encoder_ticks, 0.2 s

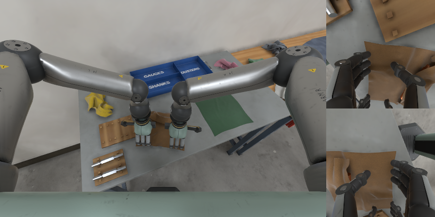R joints 89 19 -113 111 -68 -8 5, 402 -65 37, -4 0 -100, -100 9 4, 47, tips 0 -33 145, 23 32 146, 0 31 147, -23 31 147. L joints 92 21 -118 110 -64 -6 -9, 417 86 34, -4 1 -100, 99 -10 -4, 46, tips 0 33 145, 23 -31 147, 0 -31 147, -23 -31 147. Torso joints 821. Base. Head 0 54. Camera 129 0 678, 58 0 -81, 0 -100 0
3058,2269,758,3313,1271,1962,2110,47,0,-33,145,23,32,146,0,31,147,-23,31,147,3091,2289,711,3303,1315,1984,1949,46,0,33,145,23,-31,147,0,-31,147,-23,-31,147,821,0,0,2048,2048,2666

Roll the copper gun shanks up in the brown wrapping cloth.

3044,2265,751,3300,1281,1950,2100,47,0,-33,145,23,31,146,0,31,147,-23,31,147,3079,2287,704,3293,1323,1974,1941,47,0,33,145,23,-31,147,0,-31,147,-23,-31,147,821,0,0,2048,2046,2666
